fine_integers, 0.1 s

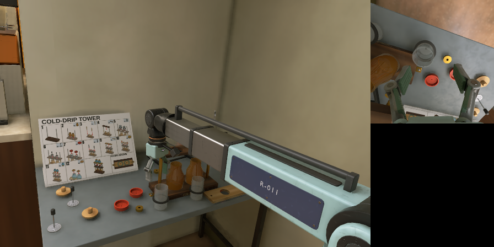R 735 62 914, -8 -3 -100, -35 94 0, 76. Camera -78 466 1433, 81 -50 -32, -50 -86 9
73499,6249,91382,5443,-30126,170,7649

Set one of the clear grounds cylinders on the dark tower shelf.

73700,4120,89682,5046,-31001,-24,7650
